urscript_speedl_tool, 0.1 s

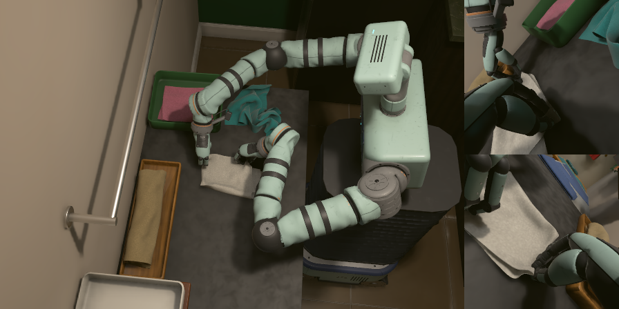R -66 1458 742, -4 100 0, -8 0 -100, 0, tips 13 37 105, 18 48 104, 4 38 105. L 72 1458 743, 1 100 0, 100 -1 -9, 7, tips 13 -34 105, 17 -51 105, 3 -55 105. Base. Camera 1471, 1 89 46, 100 -2 0

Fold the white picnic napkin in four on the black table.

speedl(in_tool([0.000, 0.000, 0.000, 0.00, 0.00, 0.00]), a=5) # right
rq_move(255) # right
set_thumb([0.000, 0.000, 0.000]) # right
set_index([0.000, 0.000, 0.000]) # right
set_middle([0.000, 0.000, 0.000]) # right
speedl(in_tool([0.000, 0.000, 0.000, 0.00, 0.00, 0.00]), a=5) # left
rq_move(246) # left
set_thumb([-0.004, -0.019, 0.001]) # left
set_index([0.000, 0.000, 0.000]) # left
set_middle([0.000, 0.000, 0.000]) # left
set_base([0.000, 0.000, 0.00])
